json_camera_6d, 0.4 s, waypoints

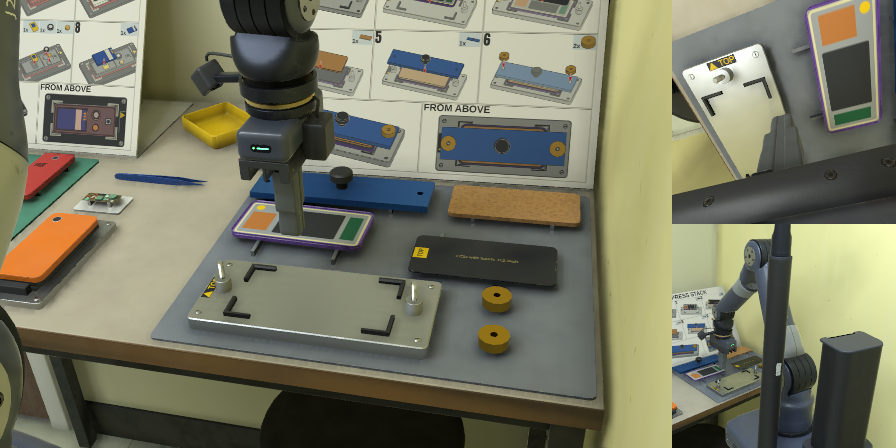R -44 -3 749, 5 85 52, 27 -52 81, 0. Base. Camera 458, -6 -85 -53
{"arm": {"position": [-0.044, -0.003, 0.749], "rotation": [-0.961, -0.100, 0.256, 0.270, -0.517, 0.812], "gripper": 0.000}, "base": [0.000, 0.000, 0.000]}

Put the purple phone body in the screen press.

{"arm": {"position": [-0.050, -0.023, 0.785], "rotation": [-0.959, -0.104, 0.264, 0.279, -0.515, 0.811], "gripper": 0.040}, "base": [0.000, 0.000, 0.000]}
